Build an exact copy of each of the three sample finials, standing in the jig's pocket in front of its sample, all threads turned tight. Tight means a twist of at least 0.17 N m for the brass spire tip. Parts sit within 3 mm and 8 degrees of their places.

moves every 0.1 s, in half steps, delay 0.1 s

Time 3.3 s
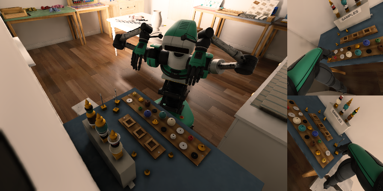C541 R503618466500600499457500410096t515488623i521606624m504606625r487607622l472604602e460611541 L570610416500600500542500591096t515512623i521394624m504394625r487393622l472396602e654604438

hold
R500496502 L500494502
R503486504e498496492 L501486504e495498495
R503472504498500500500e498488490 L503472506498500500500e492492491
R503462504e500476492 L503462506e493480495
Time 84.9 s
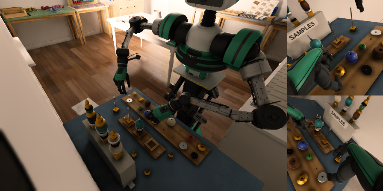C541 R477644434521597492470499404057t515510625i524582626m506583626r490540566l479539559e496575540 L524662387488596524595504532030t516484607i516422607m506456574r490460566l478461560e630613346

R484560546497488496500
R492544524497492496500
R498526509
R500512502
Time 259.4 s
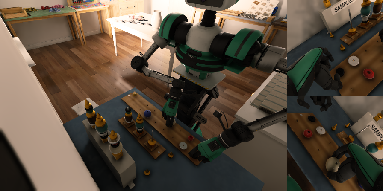C541 R544667385501600500455500411040t515515624i524570626m506570625r490540559l479539554e500623473 L568662335485596522590504543026t516481606i516424607m506457574r490460566l478461560e668574349

R500476500500502500500
R490454492500504500500r500501498l500501498
R476434480500506500500
R456420464500510500500t501513498i499492498m499495498e486470468
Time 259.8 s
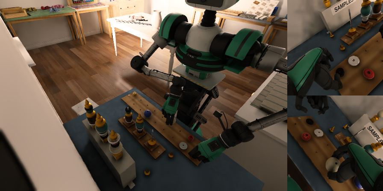C541 R542659383501600500453500412040t515515624i524570626m507570625r491541557l479540552e499621471 L568662335485596522590504543026t516481606i516424607m506457574r490460566l478461560e668574349

R442418452500514500500t501515498m499494498r499501499l500501499e484466460
R430422444500516502500t501517498i499491498m500493498e486464458
R425430441500518502500r499502499e490466459
R423432438500518500500l500501500e492462459
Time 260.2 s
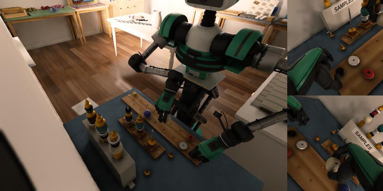C541 R529643373500600500443500418039t515515625i524570626m506569625r490542556l478541551e496614463 L568662335485596522590504543026t516481606i516424607m506457574r490460566l478461560e668574349

R422436436500516500500
R425444439500514500500
R432454446498512502500
R445468456498510502500
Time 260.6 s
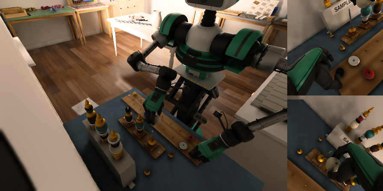C541 R515632361501600501435501424039t515515625i524570626m507569625r490543556l478542551e496607455 L568662335485596522590504543026t516481606i516424607m506457574r490460566l478461560e668574349

R461480467498506500500
R474494481498504500500
R486500491
hold
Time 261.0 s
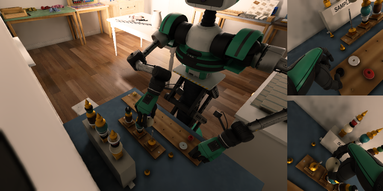C541 R508630356500600500433500426039t515515625i524570626m507569625r490543556l478542551e496605452 L568662335485596522590504543026t516481606i516424607m506457574r490460566l478461560e668574349

hold
hold
R509502492
R517506484
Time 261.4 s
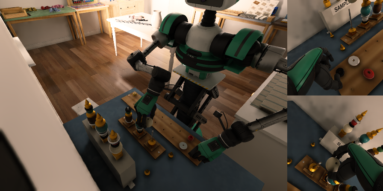C541 R509630355500600499433500426039t515515625i524570626m507569625r490543556l478542551e497605452 L568662335485596522590504543026t516481606i516424607m506457574r490460566l478461560e668574349

R524506479
R524506479
R517506482
R510508490
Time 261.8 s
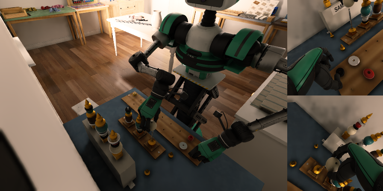C541 R513632351500600500433500426039t515515625i524570626m507569625r490543556l478542551e500605448 L568662335485596522590504543026t516481606i516424607m506457574r490460566l478461560e668574349

R504508497e499496496
R502508500
R498506500t502516497
R500508500
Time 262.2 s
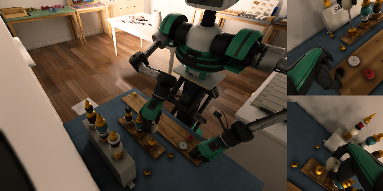C541 R514634351500600499433500426039t515515625i524570626m507569625r490543556l478542551e500605447 L568662335485596522590504543026t516481606i516424607m506457574r490460566l478461560e668574349

hold
hold
R500498502
hold
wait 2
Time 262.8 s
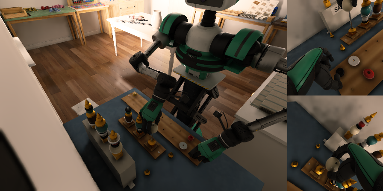C541 R514634351500600499433500426039t516515624i524570626m507569625r490543556l478542551e500605448 L568662335485596522590504543026t516481606i516424607m506457574r490460566l478461560e668574349

R500514500
R500530500
R500554500
R500568500
R500576502
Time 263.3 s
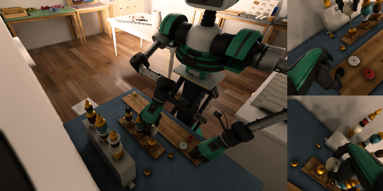C541 R514642351500600500433500426039t516515624i524570626m507569625r490543556l478542551e501609449 L568662335485596522590504543026t516481606i516424607m506457574r490460566l478461560e668574349

R500570502t501512499i499493499m499495499
R500552500t500504500i500498500m500498500
R500536500t500499500i500501500m500501500
R500516500500500500500t500499500
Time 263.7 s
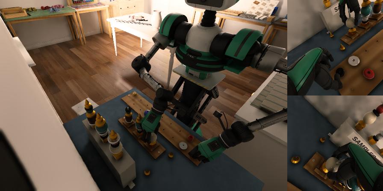C541 R514655351500600500433500426041t515514625i524570626m506570626r490543556l478542551e503613451 L568662335485596522590504543026t516481606i516424607m506457574r490460566l478461560e668574349

Rt500499500i500502500m500502500
Rt500498500i500503500m500503500
Rt500495500i500507500m500508500r500499501l500499501
Rt500494500i500511500m500511500r500497503l500500503
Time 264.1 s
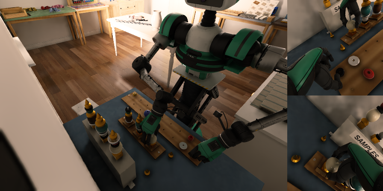C541 R514656351500600500433500426046t515512625i524573626m506572625r490543556l478542551e504613451 L568662335485596522590504543026t516481606i516424607m506457574r490460566l478461560e668574349

Rt500497500r500498506l500499504
Rt500501500r500499504l501498506
R500490500t500503500i500501499r500500503e494492499
R500476500498502498500r500500502l500499502e492488500
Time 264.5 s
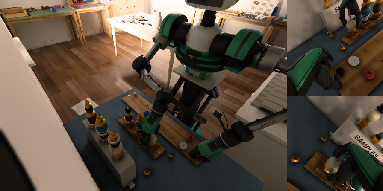C541 R514656351500600500433500426059t515509625i524583626m506582625r490540561l478540556e503613451 L568662335485596522590504543026t516481606i516424607m506457574r490460566l478461560e668574349

R497450505493504495500r500500502l500500502
R492422512484506489500r500500502
R482404524476510482500r500500502
R471404538471512479500r500500502
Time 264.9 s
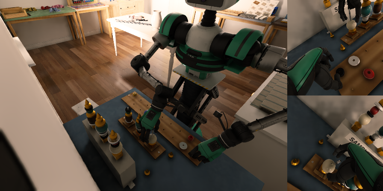C541 R513645352505600492431498428057t515511625i524583625m506582625r490540564l478540559e499612455 L568662335485596522590504543026t516481606i516424607m506457574r490460566l478461560e668574349

R463416552467514478500r500500502l501499501e460506579
R457434563467514476500
R451454571467514476500
R447472573467514476500
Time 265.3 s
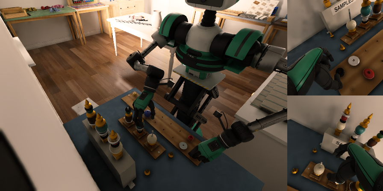C541 R506629362518593469423494436057t515511625i524583625m506582625r490540566l479539560e492614474 L568662335485596522590504543026t516481606i516424607m506457574r490460566l478461560e668574349

R445488576467514476500
R446500578467514476500
R446512578467514478500e512498636
R447524575467514478500
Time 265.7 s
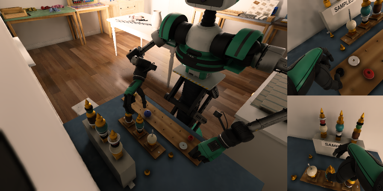C541 R495626376528580446416492446057t515511625i524583625m506582625r490540566l479539560e493616500 L568662335485596522590504543026t516481606i516424607m506457574r490460566l478461560e668574349

R451536573467512476500
R453548570467512476500
R454560566467514476500
R457576561467514478500
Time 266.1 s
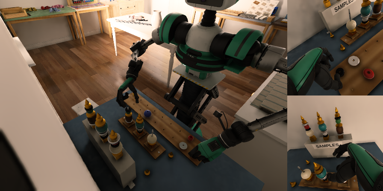C541 R486633390533560427411494455057t515511625i524583625m506582625r490540566l479539560e500614523 L568662335485596522590504543026t516481606i516424607m506457574r490460566l478461560e668574349

R465586552470514479500
R475588538474512481500
R486576523479510486500
R494556511486506491500
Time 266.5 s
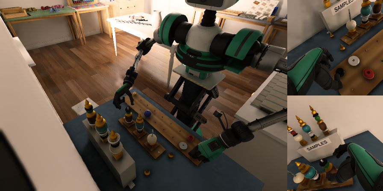C541 R479648399534540415407499463057t515511625i524583625m506582625r490540566l479539560e511619529 L568662335485596522590504543026t516481606i516424607m506457574r490460566l478461560e668574349

R499534504493504495500
hold
hold
hold
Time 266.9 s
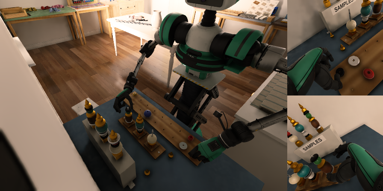C541 R479654400533534412406500465057t515511625i524583625m506582625r490540566l479539560e514622529 L568662335485596522590504543026t516481606i516424607m506457574r490460566l478461560e668574349

R500500500
L500502500
L500512502
L501528504
L501544504
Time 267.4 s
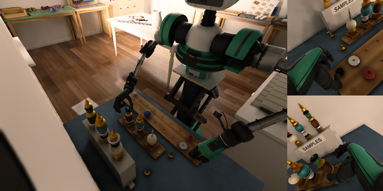C541 R479654400533535412406500465057t515511625i524583625m506582625r490540566l479539560e514622529 L568664335485596522590504543026t516481606i516424607m506457574r490460566l478461560e667575348

L500552502t500498500i500502500
L500544500
L500530500t501494499i501506499m500500498r500500498l501499498
L500514500t501500500i500501500m500499500r499500500l501500500
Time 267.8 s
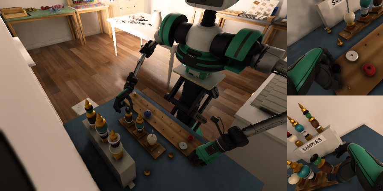C541 R479654400533535412406500465057t515511625i524583625m506582625r490540566l479539560e514622529 L568673336485596522590504543023t516480606i516426607m506457574r490460566l478461560e663578346

L502506500t501496499i501505499m500500498r500500498l500500499
Lt500492498i501508497m500500497r500500497l500500497
Li501509498l501500497
Lt500489498i501509497m500500497r500500497l501499497
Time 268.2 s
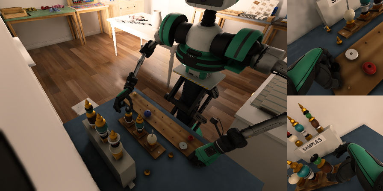C541 R479654400533534412406500465057t515511625i524583625m506582625r490540566l479539560e514622529 L568674336486596522590504543016t517475605i517432606m506456571r490460563l479461557e663578346

Lt501488497i502510497m500500497r500500497l501499498
Lt501487496i502511496m500500497l500500498
Lt501487496i502512496m500500497r500500497l500500498
Lt501487495i502513495m500500497l500500498
